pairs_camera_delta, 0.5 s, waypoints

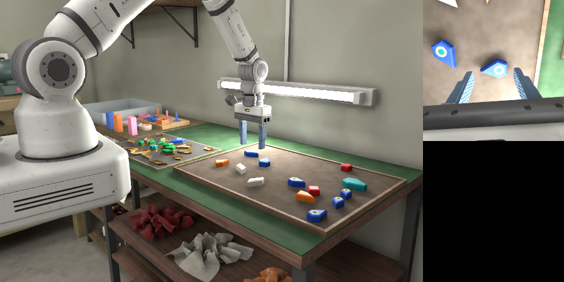R 128 6 1084, 2 96 27, -67 -19 72, 64. Base. Camera 355, -3 -96 -27

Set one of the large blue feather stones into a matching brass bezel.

position x=+0 y=+24 z=+7 rotation rx=-0.3 ry=-0.4 rz=-0.6 | base forward=+0 left=+0 turn_left=+0.0
